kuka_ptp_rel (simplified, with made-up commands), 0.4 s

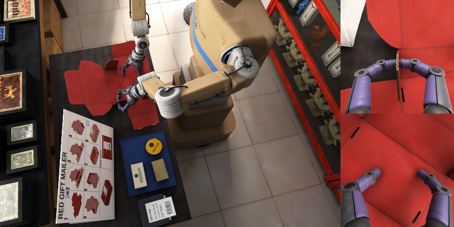R joints 92 4 -122 93 -38 -24 -133, 445 -19 19, 39 29 -88, 60 -80 0, 72, tips 0 -41 146, 0 48 146. L joints 92 15 -123 95 -39 -43 -106, 529 125 45, 67 -11 -74, -1 -99 14, 0, tips 0 9 130, 0 -5 131. Torso joints 405. Base. Camera 441 700 1191, -13 -38 -92, -97 23 4

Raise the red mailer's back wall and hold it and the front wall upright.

R: GRIP(55.9)
R: SET_thumb({thumb_x 0.0, thumb_y -6.5, thumb_z 0.0})
R: SET_index({index_x 0.0, index_y 7.0, index_z -0.5})
L: PTP_REL {A1 -0.09, A2 -0.24, A3 0.01, A4 -0.36, A5 -0.39, A6 0.25, A7 -0.03}
L: GRIP(7.3)
L: SET_thumb({thumb_x 0.0, thumb_y 11.1, thumb_z 4.0})
L: SET_index({index_x 0.0, index_y -16.6, index_z 7.2})
